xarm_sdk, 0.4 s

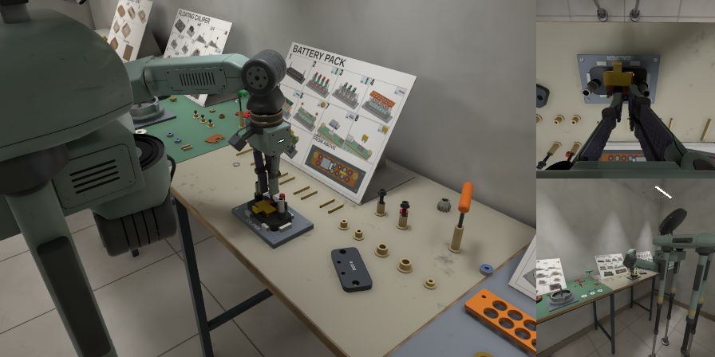R 531 61 80, 0 0 -100, 0 100 0, 9. Base. Camera 87 -585 572, 48 71 -52, 81 -59 -5
arm.set_servo_cartesian([531.4, 61.3, 80.3, -180.0, 0.0, 179.7])
arm.set_gripper_position(61)
base.move(0.0, 0.0, 0.0)

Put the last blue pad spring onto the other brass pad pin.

arm.set_servo_cartesian([532.0, 61.5, 70.8, -180.0, 0.0, 179.7])
arm.set_gripper_position(43)
base.move(0.0, 0.2, 0.0)
